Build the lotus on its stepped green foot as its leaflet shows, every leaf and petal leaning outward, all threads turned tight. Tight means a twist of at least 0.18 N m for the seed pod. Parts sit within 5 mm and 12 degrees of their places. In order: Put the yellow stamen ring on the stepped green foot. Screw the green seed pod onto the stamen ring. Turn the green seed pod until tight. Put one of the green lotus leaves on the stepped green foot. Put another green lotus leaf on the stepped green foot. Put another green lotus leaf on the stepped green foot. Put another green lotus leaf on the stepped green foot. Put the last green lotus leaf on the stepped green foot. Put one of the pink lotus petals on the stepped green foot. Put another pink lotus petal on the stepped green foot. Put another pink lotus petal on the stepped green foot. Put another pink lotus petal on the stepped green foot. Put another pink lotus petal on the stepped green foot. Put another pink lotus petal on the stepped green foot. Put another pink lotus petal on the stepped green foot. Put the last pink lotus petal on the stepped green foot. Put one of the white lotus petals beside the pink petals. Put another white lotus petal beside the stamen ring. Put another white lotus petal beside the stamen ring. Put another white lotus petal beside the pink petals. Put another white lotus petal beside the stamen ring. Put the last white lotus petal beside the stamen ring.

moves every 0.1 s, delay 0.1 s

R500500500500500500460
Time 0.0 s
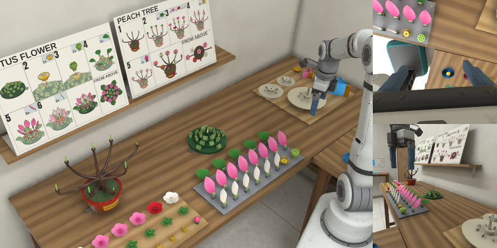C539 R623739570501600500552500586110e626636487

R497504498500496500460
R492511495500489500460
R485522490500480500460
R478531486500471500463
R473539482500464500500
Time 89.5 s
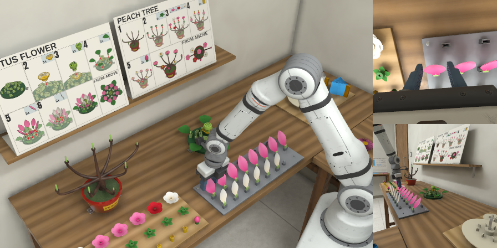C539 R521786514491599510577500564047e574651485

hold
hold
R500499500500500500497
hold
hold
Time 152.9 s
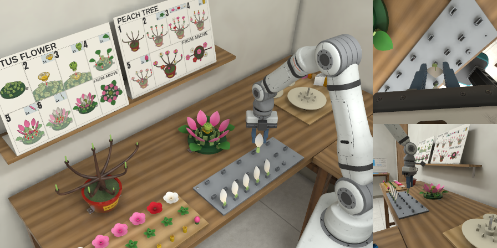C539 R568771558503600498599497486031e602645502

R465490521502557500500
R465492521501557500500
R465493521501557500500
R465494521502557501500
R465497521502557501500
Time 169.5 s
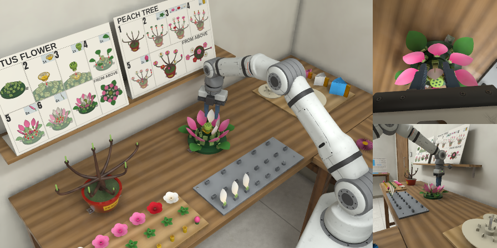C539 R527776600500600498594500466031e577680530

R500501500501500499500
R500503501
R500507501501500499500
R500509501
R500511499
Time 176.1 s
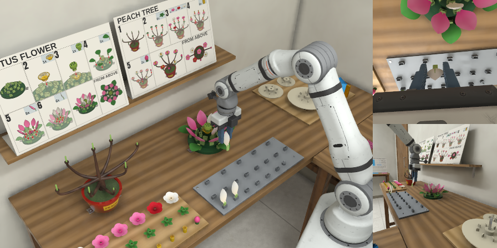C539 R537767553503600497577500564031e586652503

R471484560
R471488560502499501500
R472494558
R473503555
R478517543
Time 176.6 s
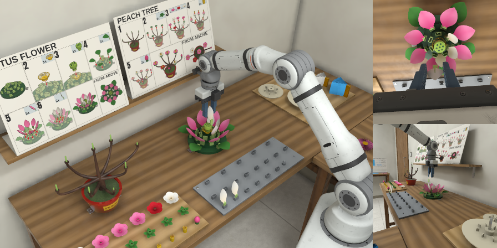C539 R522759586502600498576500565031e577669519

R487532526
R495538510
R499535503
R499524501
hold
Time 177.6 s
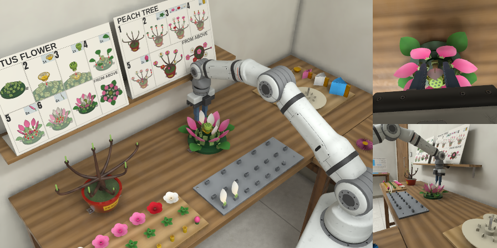C539 R516776598502600499576500565031e571687530

R500506499
R501508499
R501511499
R501511499
R501508500
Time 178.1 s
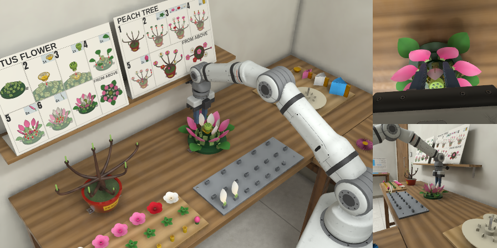C539 R516780597502600501576498565031e570687529

hold
hold
R500501500500500500505
hold
hold
hold
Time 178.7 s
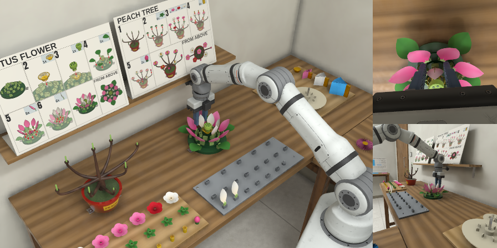C539 R516781597501600500576499565036e570688530

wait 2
R500489500
R501478498
R504471488
R509474473
R514480455499500499500
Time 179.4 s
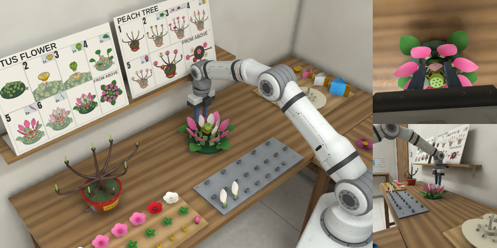C539 R516776597501600501576498565036e571684528

R518486442
R520493435499500499500
R521497433
R521501433498500499500
R521503433
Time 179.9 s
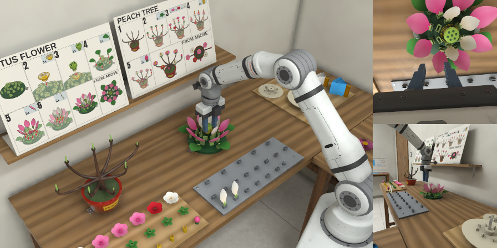C539 R525769569502600500576498565036e579661511

R520505433498501499500
R520506433
R520508434498500500500
R521510435
R520513437498500499500
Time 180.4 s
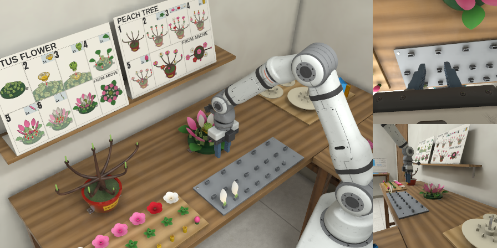C539 R535771535503600498576499565036e586648494

R517516443
R512518459
R508518475
R504512489
hold
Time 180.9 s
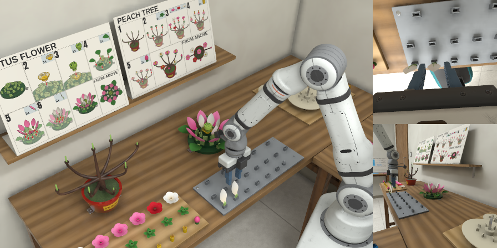C539 R543779511503600497576499565036e587644485

hold
hold
hold
R500507500
R500513500
R500517500
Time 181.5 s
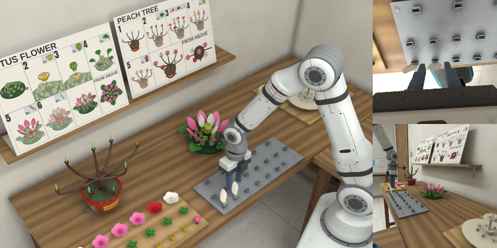C539 R543780510503600496576500565036e586645485

R501514499
R501509499
hold
hold
hold
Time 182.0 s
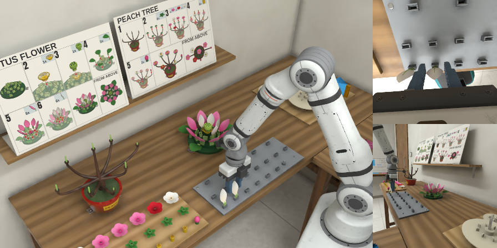C539 R543787510504600496576500565036e582647487

R500500500500500500497
hold
hold
R500499500500500500497
hold
R500500500500500500497
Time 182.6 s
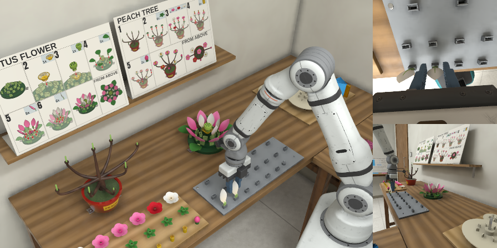C539 R543787510504600496576500565032e582647487

R500500500
hold
R500494501
R499486502
R496478508500497501500
R492476520500492501500
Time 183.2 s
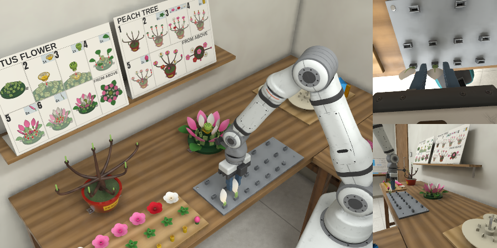C539 R543783511504600496576500565031e583646487

R486476534500487501500
R481478547500482500500
R478479554500479501500
R477482558501477501500
R476484559501477501500
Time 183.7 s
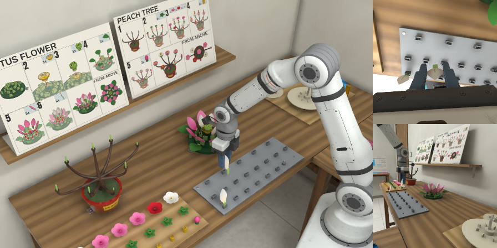C539 R534772531503600497556501583031e586647491

R476487559501476501500
R476490560501476501500
R476492560501476501500
R476495560501477501500
R476498560501477501500
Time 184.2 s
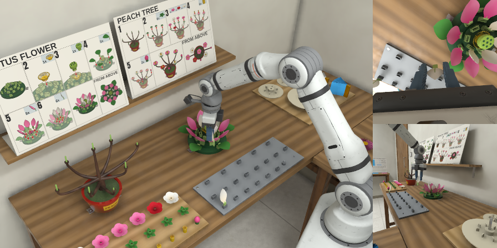C539 R522766561502600499518501598031e579657505

R477505558501477501500
R478514553501479500500
R483521540501484500500
R490524523501491501500
R496518509501496501500
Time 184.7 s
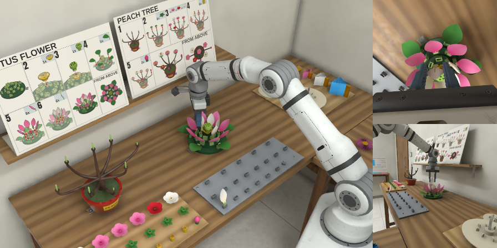C539 R513771585503600500486501599031e570677521

R499509502
hold
hold
hold
hold
R500502499500497502500
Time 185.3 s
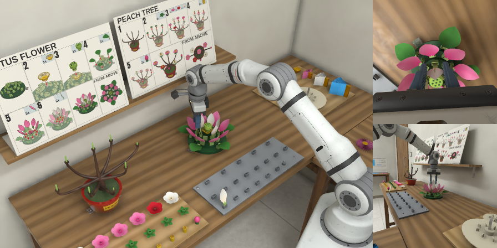C539 R512776587502600500482500598031e569680523

R499503499499494503500
R500506499499494503500
R500509500
R501512500
R501514500
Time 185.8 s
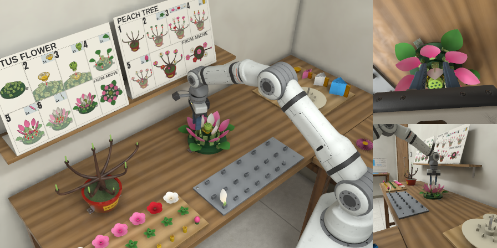C539 R512777587499600500476500597031e569680524

R501515500
R502514500
hold
hold
hold
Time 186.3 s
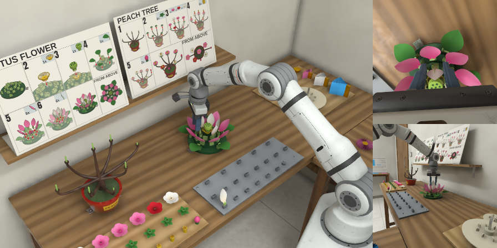C539 R511779586498600500476499597032e569681524

R502506501499500500500
R501501500499500502500
R501496500499500503500
R500493500499500504500
R500492501
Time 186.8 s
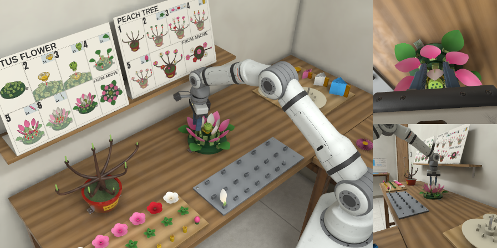C539 R512778586496600499476500597031e570680524

hold
R500499500
hold
hold
R500502500
R500504500
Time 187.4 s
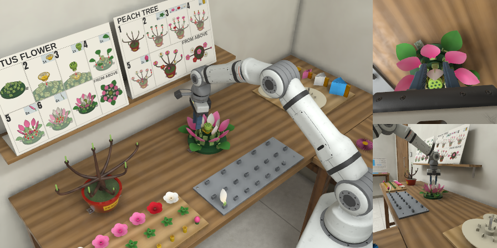C539 R512777587494600498476500597031e571679524

R501507500
R501509500
R502511500
R502513500500500499500
R502514500
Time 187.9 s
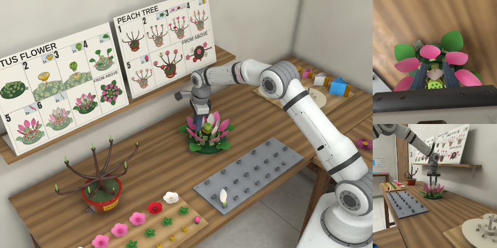C539 R512779587493600499476499597031e571679524

hold
hold
hold
hold
R501506500
R501501500
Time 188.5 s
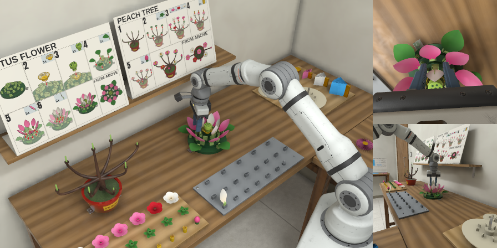C539 R512780587494600499476500597031e570680524

R500496500499500500500
R500492500
hold
hold
hold
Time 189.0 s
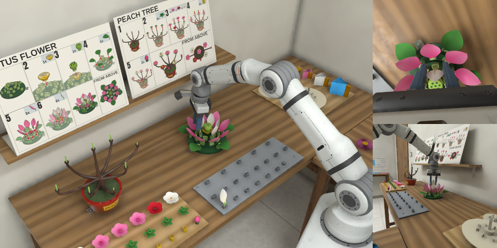C539 R512778587494600498476501597031e571679524

R500501500
R500504500499500499500
R500507500
R500510500
R501511500
R503513500
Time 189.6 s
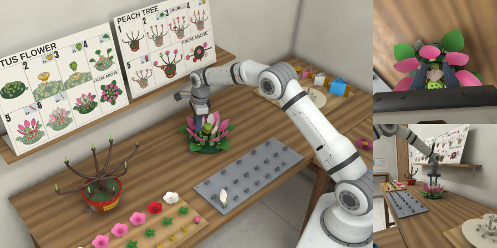C539 R512780587495600497476502597031e570681525

R503514500
hold
hold
hold
hold
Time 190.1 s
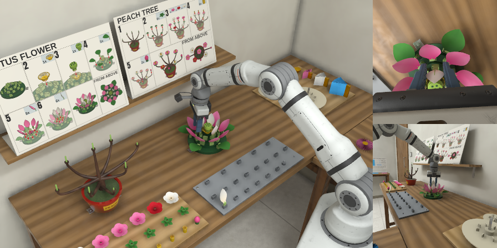C539 R512780587495600498476501597032e570681525

R501505500
R501501500500501499500
R501497500501503496500
R500494500501504494500
R499494500501503495500
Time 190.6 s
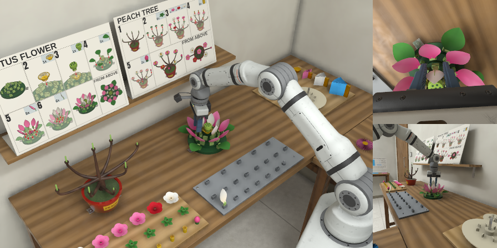C539 R513781587497600498477501597031e570681525

hold
hold
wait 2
R500501500
R501503500
R501507500
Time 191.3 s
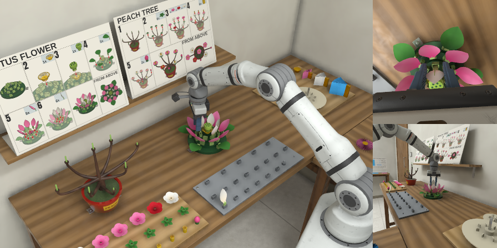C539 R512779587501600499480502598031e569682524

R501509500
R501511500
R501511500
R501508500
hold
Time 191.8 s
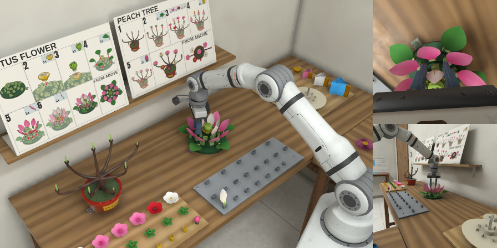C539 R513784587501600499480502598031e568684525

hold
R501502500500500500505
hold
hold
hold
hold
